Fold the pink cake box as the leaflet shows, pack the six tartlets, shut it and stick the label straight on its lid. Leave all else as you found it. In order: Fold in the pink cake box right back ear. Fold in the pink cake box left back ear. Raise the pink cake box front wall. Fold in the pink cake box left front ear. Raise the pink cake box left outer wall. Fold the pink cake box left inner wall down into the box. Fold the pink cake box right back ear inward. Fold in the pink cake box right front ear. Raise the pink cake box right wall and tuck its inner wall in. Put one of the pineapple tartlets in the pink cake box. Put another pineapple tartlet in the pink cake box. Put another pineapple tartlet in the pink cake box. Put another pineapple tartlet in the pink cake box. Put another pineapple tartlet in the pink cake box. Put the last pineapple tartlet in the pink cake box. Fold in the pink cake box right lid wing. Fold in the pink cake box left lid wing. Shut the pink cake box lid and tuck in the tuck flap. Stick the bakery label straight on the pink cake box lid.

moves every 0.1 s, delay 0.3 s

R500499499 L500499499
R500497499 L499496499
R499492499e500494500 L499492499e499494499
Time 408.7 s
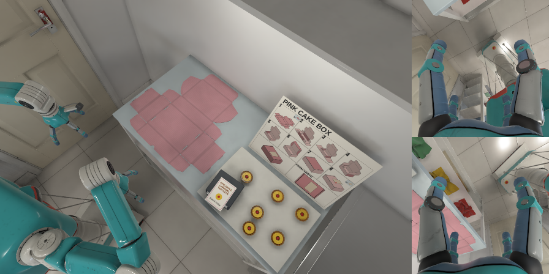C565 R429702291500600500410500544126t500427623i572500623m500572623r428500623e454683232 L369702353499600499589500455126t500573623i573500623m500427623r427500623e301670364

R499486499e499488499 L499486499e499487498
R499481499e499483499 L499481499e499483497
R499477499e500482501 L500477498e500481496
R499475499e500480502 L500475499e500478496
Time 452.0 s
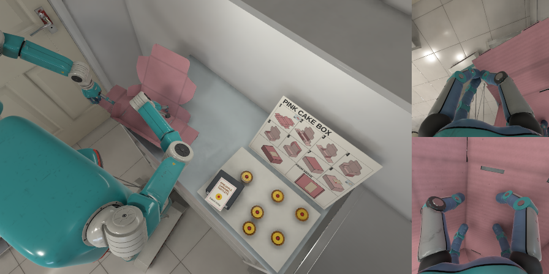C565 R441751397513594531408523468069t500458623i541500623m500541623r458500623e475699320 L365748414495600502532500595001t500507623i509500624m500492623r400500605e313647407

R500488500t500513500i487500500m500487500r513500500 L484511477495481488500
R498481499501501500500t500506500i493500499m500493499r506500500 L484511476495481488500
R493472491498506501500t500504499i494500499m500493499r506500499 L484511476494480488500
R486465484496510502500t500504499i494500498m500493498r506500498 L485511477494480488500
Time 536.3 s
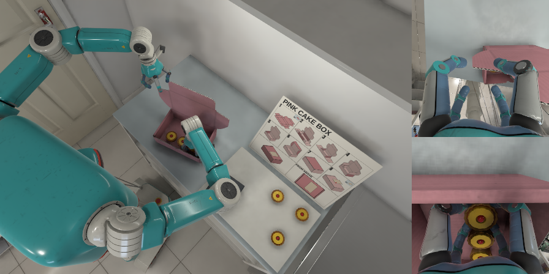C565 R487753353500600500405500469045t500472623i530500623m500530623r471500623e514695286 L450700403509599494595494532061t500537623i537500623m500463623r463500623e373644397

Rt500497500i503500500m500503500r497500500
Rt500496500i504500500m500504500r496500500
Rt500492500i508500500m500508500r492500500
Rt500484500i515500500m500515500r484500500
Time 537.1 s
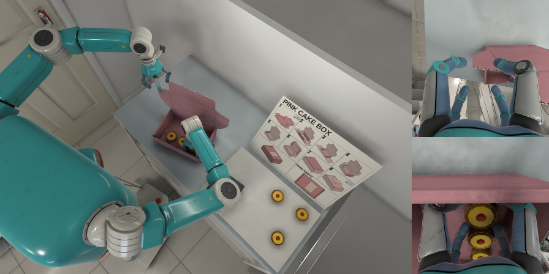C565 R487753353500600500405500469075t500455623i544500623m500544623r456500623e514695286 L450700403509599494595494532061t500537623i537500623m500463623r463500623e373644397

hold
hold
hold
R499483500
R499458500
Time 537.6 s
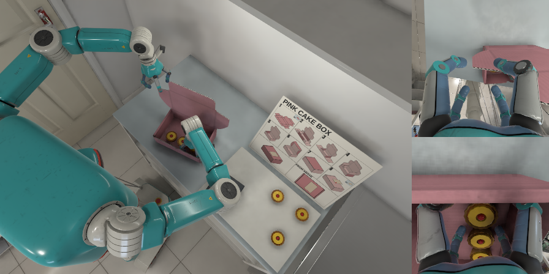C565 R487753353500600500405500469083t500451623i548500623m500548623r452500623e514695286 L450700403509599494595494532061t500537623i537500623m500463623r463500623e373644397

R503445497
R507448491
R516461481500501500500
R526477469500503500500
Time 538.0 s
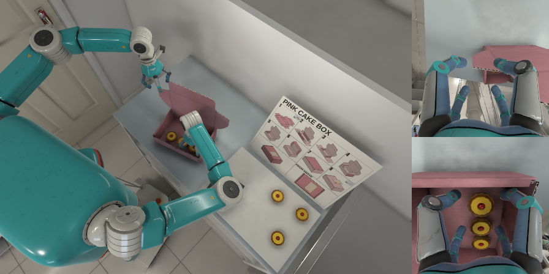C565 R487738353500600500405500469083t500451623i548500623m500548623r452500623e517689286 L450700403509599494595494532061t500537623i537500623m500463623r463500623e373644397

R534489458500503500500
R538496454500503500500
R539498453499504500500
R539499452499504500500
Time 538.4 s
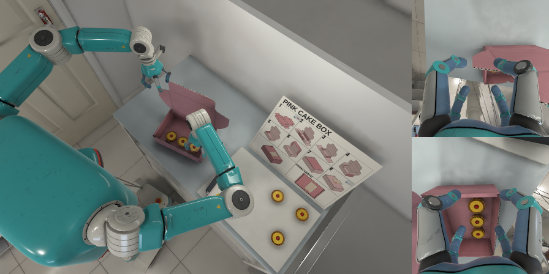C565 R498727340500600501404501472083t500451623i548500623m500548623r452500623e524681272 L450700403509599494595494532061t500537623i537500623m500463623r463500623e373644397

R540499451500503500500
R540498451500503500500
R540497451500503500500
R539498452499503500500
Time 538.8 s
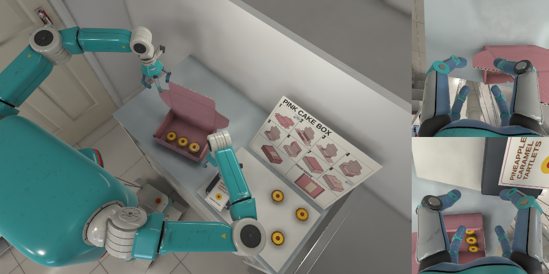C565 R515727320500600500403500478083t500451623i548500623m500548623r452500623e527673247 L450700403509599494595494532061t500537623i537500623m500463623r463500623e374644397

R539498452499504500500
R540498452500504500500
R539498451500503500500
R538497452500503500500
